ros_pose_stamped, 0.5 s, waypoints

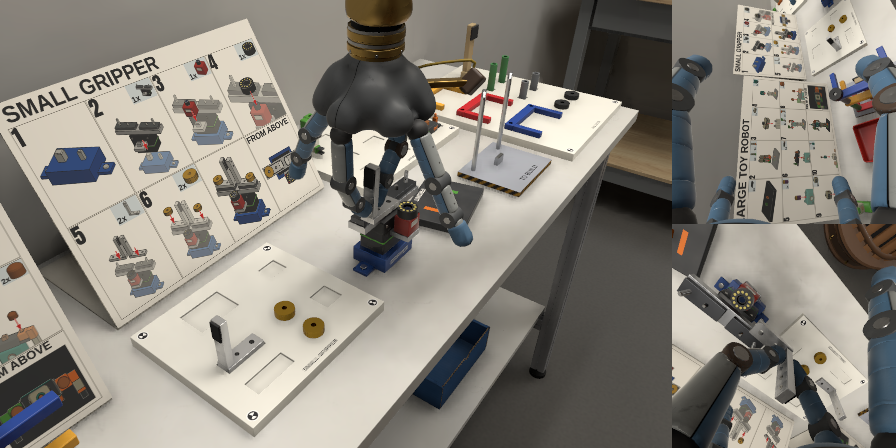R 666 -76 1001, 0 1 -100, -6 100 1, 4, tips 0 -11 178, 124 0 174, 0 13 178, -117 0 177. L 659 499 1186, 51 -70 -50, -86 -48 -19, 195, tips 0 110 179, 110 0 179, 0 -110 179, -110 0 179. Camera 296 391 1387, 55 -60 -58, -75 -67 -1
right_pose: {position: {x: 0.6656, y: -0.0764, z: 1.0006}, orientation: {x: -0.030, y: 1.000, z: 0.005, w: 0.002}}
right_gripper: {position: 0.0043}
right_thumb: {thumb_x: 0.0000, thumb_y: -0.0112, thumb_z: 0.1784}
right_index: {index_x: 0.1244, index_y: 0.0000, index_z: 0.1739}
right_middle: {middle_x: -0.0001, middle_y: 0.0128, middle_z: 0.1785}
right_ring: {ring_x: -0.1166, ring_y: 0.0002, ring_z: 0.1768}
left_pose: {position: {x: 0.6587, y: 0.4987, z: 1.1860}, orientation: {x: 0.724, y: -0.476, z: 0.467, w: 0.178}}
left_gripper: {position: 0.1954}
left_thumb: {thumb_x: 0.0000, thumb_y: 0.1098, thumb_z: 0.1788}
left_index: {index_x: 0.1099, index_y: 0.0000, index_z: 0.1788}
left_middle: {middle_x: 0.0000, middle_y: -0.1099, middle_z: 0.1788}
left_ring: {ring_x: -0.1099, ring_y: 0.0000, ring_z: 0.1788}

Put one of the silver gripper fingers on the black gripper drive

right_pose: {position: {x: 0.7013, y: -0.1624, z: 1.0167}, orientation: {x: -0.029, y: 1.000, z: 0.003, w: -0.001}}
right_gripper: {position: 0.0000}
right_thumb: {thumb_x: 0.0000, thumb_y: 0.0014, thumb_z: 0.1706}
right_index: {index_x: 0.1294, index_y: 0.0000, index_z: 0.1705}
right_middle: {middle_x: -0.0001, middle_y: -0.0045, middle_z: 0.1680}
right_ring: {ring_x: -0.1160, ring_y: 0.0002, ring_z: 0.1771}
left_pose: {position: {x: 0.6586, y: 0.4990, z: 1.1858}, orientation: {x: 0.724, y: -0.476, z: 0.467, w: 0.177}}
